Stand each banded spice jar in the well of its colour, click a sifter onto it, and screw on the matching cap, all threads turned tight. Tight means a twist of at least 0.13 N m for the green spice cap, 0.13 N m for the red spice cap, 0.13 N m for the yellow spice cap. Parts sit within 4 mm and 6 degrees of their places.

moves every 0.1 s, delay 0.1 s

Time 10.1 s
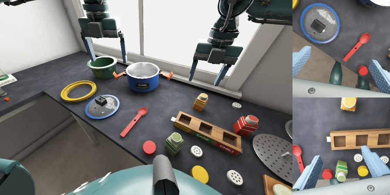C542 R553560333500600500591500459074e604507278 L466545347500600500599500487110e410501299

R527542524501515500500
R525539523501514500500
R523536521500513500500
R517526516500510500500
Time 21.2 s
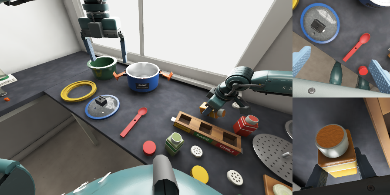C542 R575603336504598521426517435045e620526268 L466545347500600500599500487110e410501299

R500496503488496485500
R500496503488496485500
R500497503488496485500
R500500503487496486500
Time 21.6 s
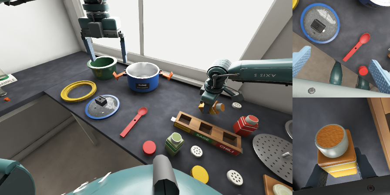C542 R575601337524597505434520427045e609522280 L466545347500600500599500487110e410501299

R500502503487496486500e467498524
R500502503487496486500
R499500504487496487500
R499501504486496487500
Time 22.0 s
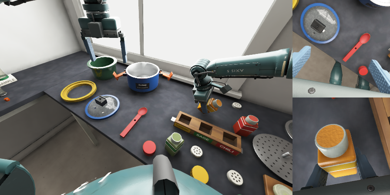C542 R575601339544589488442518420045e596521290 L466545347500600500599500487110e410501299

R500501503486496487500
R500500503486496487500
R499500504486497487500
R499501504486497488500
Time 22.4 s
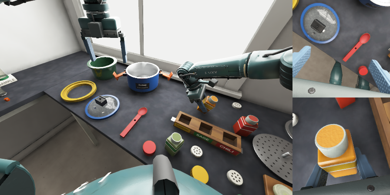C542 R575601340560575473449510414045e582526298 L466545347500600500599500487110e410501299

R499500504487497489500
R500500503489498491500
R499503502492499493500
R500507501496499496500
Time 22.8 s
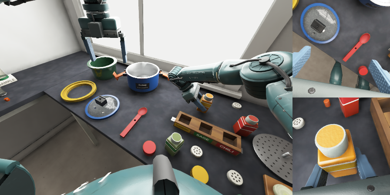C542 R574601342571560463453501412045e569534303 L466545347500600500599500487110e410501299

R500510500
R500509500
R500506500500500500500
R500502500500500500515
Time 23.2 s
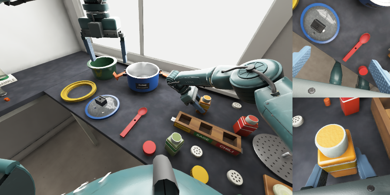C542 R574605342573558462454500411045e566539303 L466545347500600500599500487110e410501299

R500499500
hold
hold
hold
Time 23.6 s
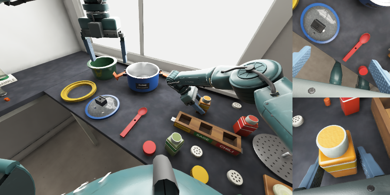C542 R574605342573558462454500411060e565539303 L466545347500600500599500487110e410501299

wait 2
R500494500501500502500
R499488500502500505500
R499484501504500508500
R499484501506500511500
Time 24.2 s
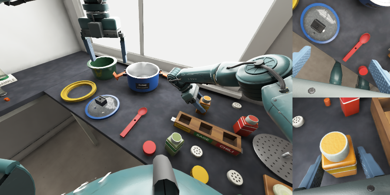C542 R574602342570562463454500411060e568536303 L466545347500600500599500487110e410501299

R499486501507500514500
R498489501508500516500
R498491501508501516500
R497491501508501516500
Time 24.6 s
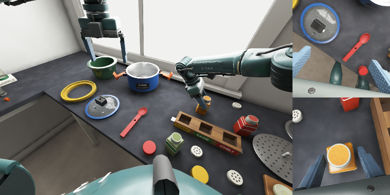C542 R573596342555578471454500411060e578527299 L466545347500600500599500487110e410501299

R497491501508500516500
R498491501508500516500
R498491501508500516500
R497490502508500516500
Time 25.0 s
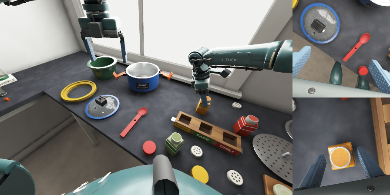C542 R572593343535592482454500411060e591522293 L466545347500600500599500487110e410501299

R497490501508500516500
R497490501508500516500e525496481
R497490501508500515500
R498491502507500513500
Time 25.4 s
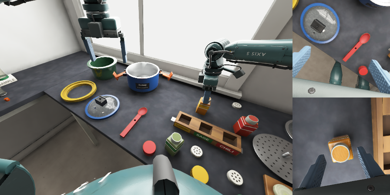C542 R571588343513599494454500411060e602520286 L466545347500600500599500487110e410501299

R499493501504500510500
R499496500503500507500
hold
hold
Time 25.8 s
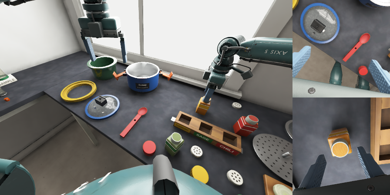C542 R570586344500600500454500411060e609520280 L466545347500600500599500487110e410501299

R500500501
hold
R501501500
R503506499
